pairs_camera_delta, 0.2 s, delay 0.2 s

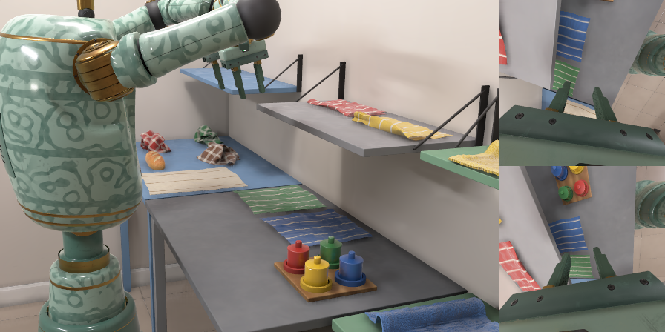R 6 -191 1443, 22 91 34, -91 32 -25, 43. L -54 -236 1599, 23 91 33, -91 33 -26, 43. Base. Camera 1408, 1 -97 -26

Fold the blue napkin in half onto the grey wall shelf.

R: position x=+1 y=+43 z=+12 rotation rx=+0.0 ry=+0.0 rz=-0.1 | L: position x=+0 y=+42 z=+12 | base forward=+0 left=+0 turn_left=+0.0
